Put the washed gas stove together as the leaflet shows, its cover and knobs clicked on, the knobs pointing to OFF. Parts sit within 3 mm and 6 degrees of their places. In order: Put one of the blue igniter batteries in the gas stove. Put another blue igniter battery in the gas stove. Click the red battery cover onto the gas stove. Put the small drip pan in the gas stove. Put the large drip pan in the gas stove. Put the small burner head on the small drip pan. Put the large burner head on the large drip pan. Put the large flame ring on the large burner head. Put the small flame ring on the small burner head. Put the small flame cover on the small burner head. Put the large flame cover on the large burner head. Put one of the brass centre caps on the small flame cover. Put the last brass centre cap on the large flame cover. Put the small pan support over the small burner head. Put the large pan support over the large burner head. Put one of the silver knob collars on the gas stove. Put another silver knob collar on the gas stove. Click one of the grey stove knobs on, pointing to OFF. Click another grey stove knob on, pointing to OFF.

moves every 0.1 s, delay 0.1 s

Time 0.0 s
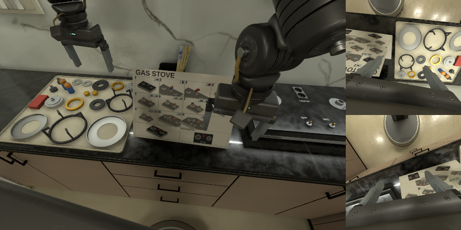C550 R537583307500600500403500525110e584478277 L437573364500600500403500525110e398497316

hold
R500498500 L500498500
R500493500e500494500 L500493500e500493500
R500487500e500487501 L500487500e500486500
R500481499e500480501 L500480499e500480500
R500476499e500477499 L500476499e500478500
R500472500e501475497 L500472499e501476499
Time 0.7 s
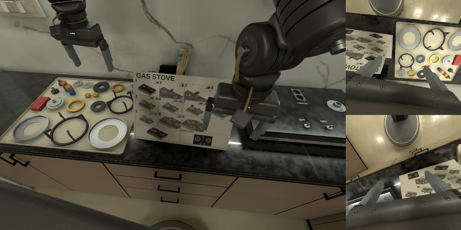C550 R537583307500600500403500525110e584477277 L437573364500600500403500525110e398495316

R500473500e501476497 L500473500e501476499
R500477500e500477499 L501476500e501477500
R500478500e500478500 L501479500e500478500
R500478500e500478500 L500479500e500478500
R500479500e500479500 L499479500e500479500
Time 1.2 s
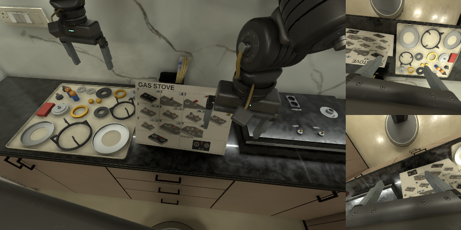C550 R537581307500600500403500525110e584478276 L437572364500600500403500525110e398496316

R500480500e500479501 L500480500e500480500
R500479500e500479500 L500479500e500479500
R500479499e500479500 L500479500e500479500
R501479500e500479500 L500479500e500479500
R501479500e500479501 L500479499e500479500
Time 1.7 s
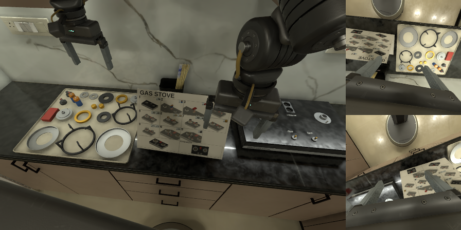C550 R537581307500600500403500525110e584477276 L437572364500600500403500525110e398495316

R500479500e500479501 L500479499e500479500
R500481499e499480502 L500481500e499480501
R500486499e499482504 L500486500e499483502
R500493500e499490504 L500493500e499490502
hold
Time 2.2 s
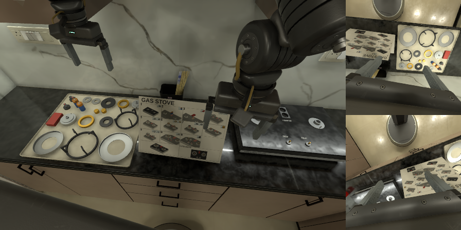C550 R537583307500600500403500525110e584478277 L437573364500600500403500525110e398496316

hold
hold
hold
hold
L501501499
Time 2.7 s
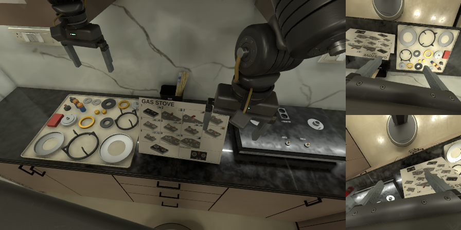C550 R537583307500600500403500525110e584479277 L437574364500600500403500525110e398497316

L502508500500503501500
R500500500 L503519500500507502500
L506531499500511502500e500517513
L508542497500514503500e499526518
L511551494500517503500e500531520
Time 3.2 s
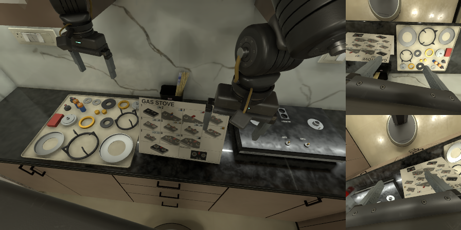C550 R537583307500600500403500525110e584479278 L439583364498600500407498536110e398503321

L513558490500521502500e499536521
L517561484500523500500e498541521
L519562479501523498500e497545519
L521562474501523496500e495548516
L522558469502522495500e495549513
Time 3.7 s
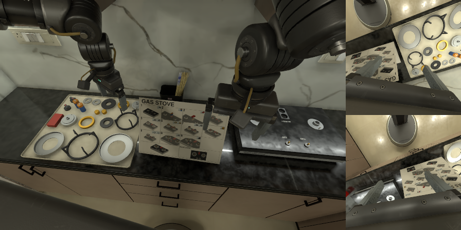C550 R537583307500600500403500525110e584479277 L447614356497600502427496568110e398525332

L523552465502520493500e494548509
L522545463502518492500e493546505
L520536465502516492500e493542502
L518528467502513492500e494537500
L515522471502510493500e493532499
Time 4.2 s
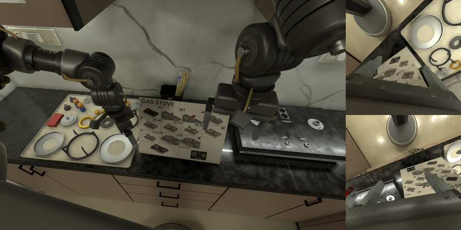C550 R537583307500600500403500525110e584478277 L458638339510599505453500588110e395547335

L512516477501507494500e493524498
L508510484501505495500e496517496
L505504491
hold
hold
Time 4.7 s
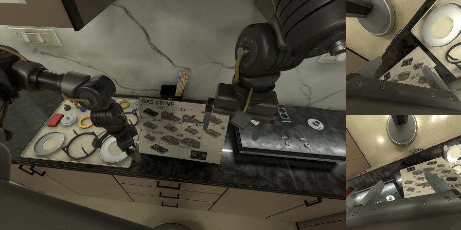C550 R537583307500600500403500525110e584479277 L463644330518598506462502592110e394555334

hold
hold
L502501500
L506503501501501498500
L513505502503502496500e501512500
L519507503505502495500e505521500
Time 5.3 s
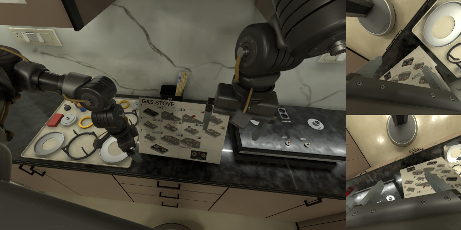C550 R537583307500600500403500525110e584479277 L464645330520598506463502593110e394557334

L525509503506501494500e507524502
L529511503507501492500e507530499
L532512503508500491500e506535497
L534512503509499490500e507540494
L534512503509497490500e508544491
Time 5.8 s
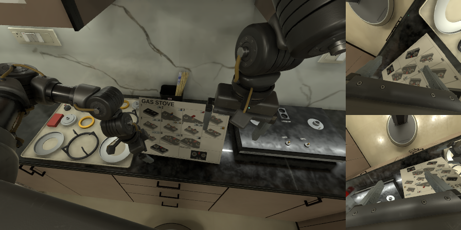C550 R537583307500600500403500525110e584479277 L478651332532593517464495593110e398573333

L532512504510495490500e507548486
L529511504510493491500e506549483
L523511504510491493500e506549479
L517512504509488494500e505549474
L509513503508486496500e503549470
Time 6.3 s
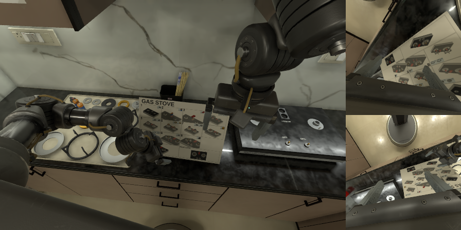C550 R537583307500600500403500525110e584479277 L492656334542584534454487588110e401593327

L501513502507485498500e502545467
L493514501506484501500e501542465
L487516499504484503500e501537464
L484515497503485504500e500532466
L481515495502486505500
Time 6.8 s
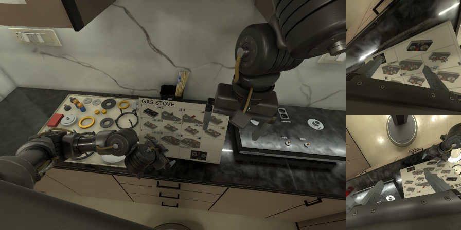C550 R537583307500600500403500525110e584479278 L491665334529579554431478569110e403618307

L481514494501487505500
L482511494500490505500
L485509495500492505500
L489506496500494504500
L494503498
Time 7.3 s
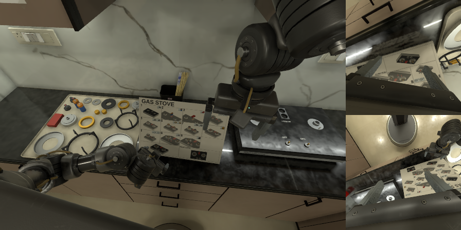C550 R537583307500600500403500525110e584479277 L482671332512580558422471556110e402626297

hold
hold
hold
hold
hold
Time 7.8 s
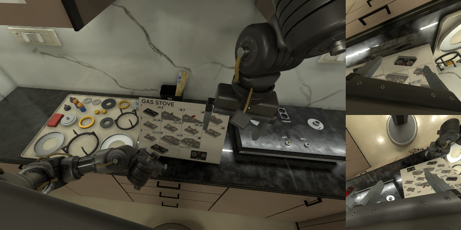C550 R537583307500600500403500525110e584479277 L481672331509580559421470553110e402626296

R499501500
R496503500500502502500
R492506501500504503500
R488509502500506505500e506512512
R484511502501508506500e508516516
R480513502500510508500e510520519
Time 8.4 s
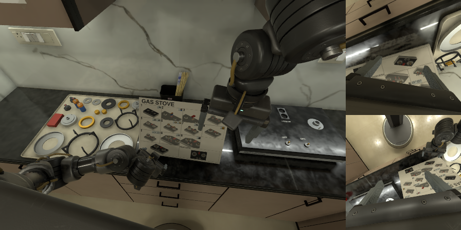C550 R533586308495600500405495531110e585481280 L481672331509580559421470553110e403626296

R476514501500512510500e511524521
R473515501499514512500e513529523
R470515501498517513500e514534524 Le501503496
R468515501497520515500e514539524
R465513502495522517500e515544524
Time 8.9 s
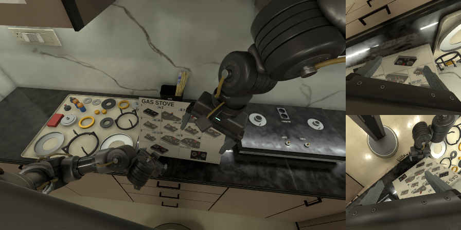C550 R519594308476597502419478554110e590495291 L481672331509580559421470554110e403626296

R464510502494524519500e516547523
R464507503492527520500e516552522
R464505504489530521500e516558520 L500500500
R467502506487532522500e515561516
R470500509485533523500e515565512
